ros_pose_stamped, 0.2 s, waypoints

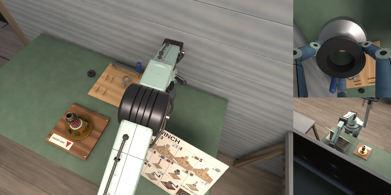R 644 52 160, 3 -1 -100, -67 74 -3, 60, tips 0 -47 146, 31 17 145, -28 16 145. Base. Camera 144 -37 867, 48 18 -86, 40 -92 4
pose: {position: {x: 0.6443, y: 0.0523, z: 0.1603}, orientation: {x: -0.361, y: 0.932, z: -0.009, w: 0.014}}
gripper: {position: 0.0600}
thumb: {thumb_x: 0.0000, thumb_y: -0.0467, thumb_z: 0.1460}
index: {index_x: 0.0306, index_y: 0.0171, index_z: 0.1451}
middle: {middle_x: -0.0281, middle_y: 0.0159, middle_z: 0.1447}
base: {forward: 0.0000, left: 0.0000, turn_left: 0.000}

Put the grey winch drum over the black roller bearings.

pose: {position: {x: 0.6082, y: 0.0870, z: 0.1833}, orientation: {x: -0.336, y: 0.942, z: -0.009, w: 0.009}}
gripper: {position: 0.0451}
thumb: {thumb_x: 0.0000, thumb_y: -0.0300, thumb_z: 0.1434}
index: {index_x: 0.0096, index_y: 0.0022, index_z: 0.1362}
middle: {middle_x: -0.0091, middle_y: 0.0040, middle_z: 0.1367}
base: {forward: -0.0002, left: 0.0001, turn_left: 0.000}
